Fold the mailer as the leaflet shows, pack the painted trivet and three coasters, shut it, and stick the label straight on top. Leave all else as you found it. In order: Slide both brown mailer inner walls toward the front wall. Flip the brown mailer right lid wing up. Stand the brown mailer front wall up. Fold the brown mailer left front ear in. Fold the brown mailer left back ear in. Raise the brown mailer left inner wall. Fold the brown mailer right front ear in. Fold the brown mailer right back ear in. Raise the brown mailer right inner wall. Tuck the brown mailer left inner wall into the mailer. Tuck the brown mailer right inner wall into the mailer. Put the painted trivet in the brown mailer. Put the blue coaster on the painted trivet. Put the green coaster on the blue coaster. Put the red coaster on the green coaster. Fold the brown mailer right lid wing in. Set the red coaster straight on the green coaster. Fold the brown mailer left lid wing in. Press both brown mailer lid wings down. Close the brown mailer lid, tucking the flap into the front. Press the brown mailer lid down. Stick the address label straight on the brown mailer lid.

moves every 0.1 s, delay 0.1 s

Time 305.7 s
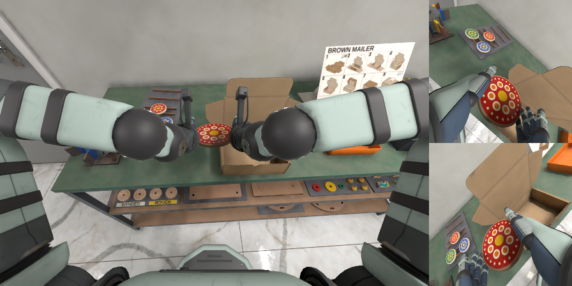C552 R500587332422538549561560551024t547587562i522620582m503629586r485621582e578530288 L499587330580538547560439448025t547413563i522379581m504371585r485378581e420532290 E500552

Rm498495505 Lm498507508 B499490501
Rm498495505 B500490501
B500490502
Rm498495505 B499490502
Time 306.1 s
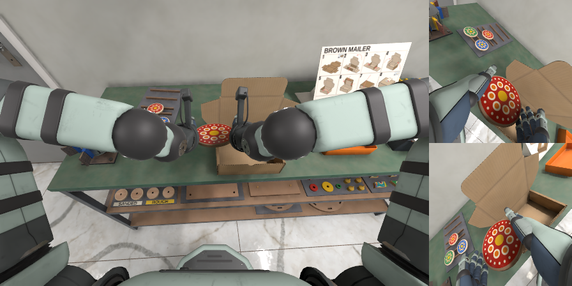C552 R500587332422538549561560551024t547587562i522620582m503629586r485622581e578530288 L499587330580538547560439448025t547413563i522379581m504371585r485378582e420532291 E500552

Rm499495505r501490510 B499491501
B499492501
B499493501
Rm499494506r500490510 B500494501
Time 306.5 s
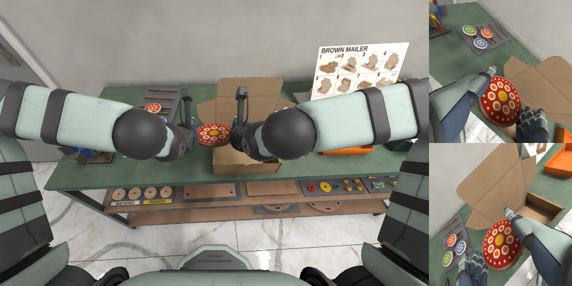C552 R500587332422538549561560551024t547587562i522620582m503629585r485622581e577530288 L499587330580538547560439448025t547413563i522379581m504371585r485378582e420532291 E500552

B500496500
hold
Rm498494506r500489510 Lm498508508
B500499500
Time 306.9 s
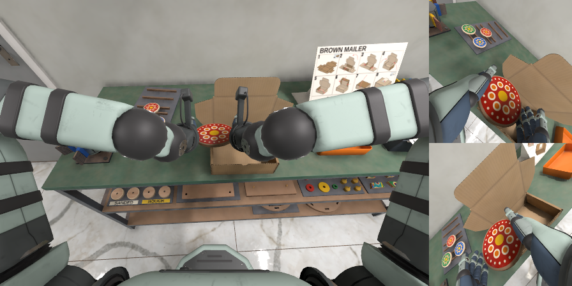C552 R500587332422538549561560551024t547587562i522620582m504629585r486622581e577530288 L499587330580538547560439448025t547413563i522379581m504371585r485378582e420532290 E500552

B500497501
Rm498494507r500489510 B500496501
Rm498493507r499490510 B499494501
Lr501510510 B499493500
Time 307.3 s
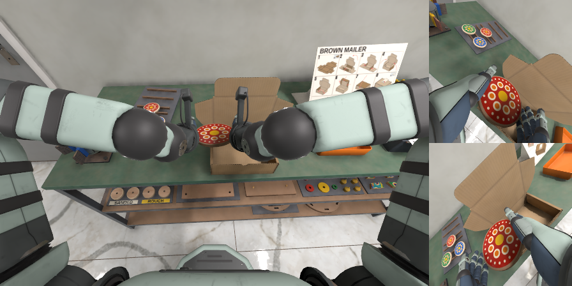C552 R500587332422538549561560551025t547587562i522620582m504629585r486621582e578530288 L499587330580537547560439448025t547413563i522379581m504371586r485379582e421532290 E500552

B499492501
Rm498493507r500489511 B500491501
Rm498493508 B499490501
Rr500489511 B499490501
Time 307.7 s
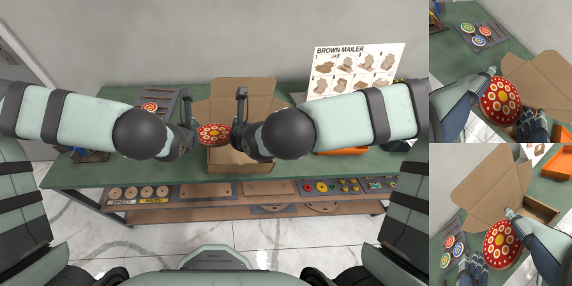C552 R500586332422538549561560551024t547587562i522620582m504629585r485622582e578530288 L499587330580538547560439448025t547413563i522379581m504371586r485378582e420532291 E500552

B499490502
B500489502
B499490501
Rm499493507 B499491501
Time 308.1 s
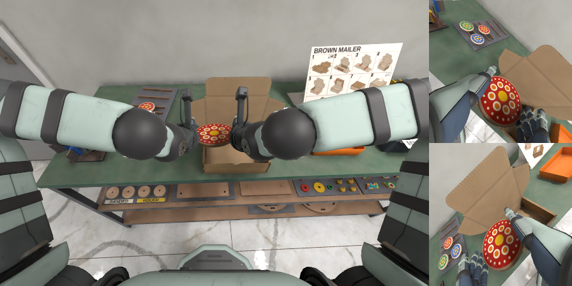C552 R500587332422538549561560551024t547587562i522620582m503629585r485622582e578530288 L499587330580538547560439448025t547413563i522379581m504371586r485378582e420532291 E500552

Rr500490510 B499491501
B500492501
B500493501
B500495501
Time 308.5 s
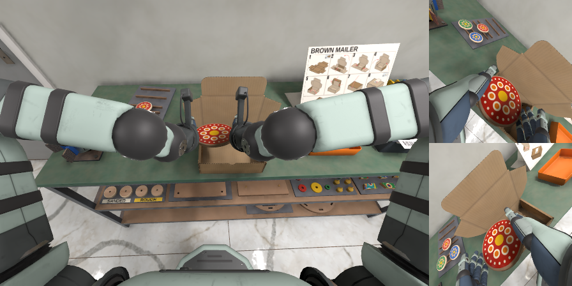C552 R500587332422538549561560551024t547587562i522620582m504629586r485622582e578530288 L499587330580538547560439448025t547413563i522379581m504371586r485378582e420532291 E500552

Lm499508508 B499496500
Lr501510510
hold
B500499501
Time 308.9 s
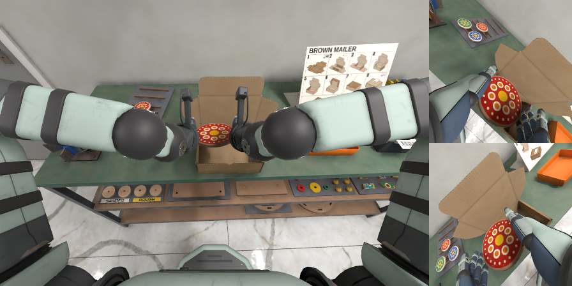C552 R500587332422538549561560551024t547587562i522620582m504629585r485622582e578530288 L498587330580538547560439448025t547413563i522379581m504371586r485378582e420532290 E500552

Rr500489511 B500497501
B500495501
B500494500
B499493501
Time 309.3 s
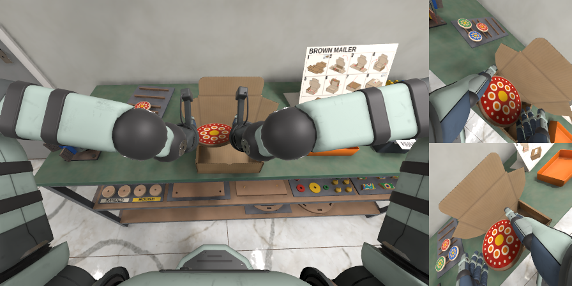C552 R501587332422538549562560551024t547587562i522620582m504629586r485622582e578530288 L499587330580538547560439448025t547413563i522379581m504371586r485378582e421532290 E500552

Rr500489510 Lm498508508 B499492501
B499491501
Lr501511509 B499490501
B499490501
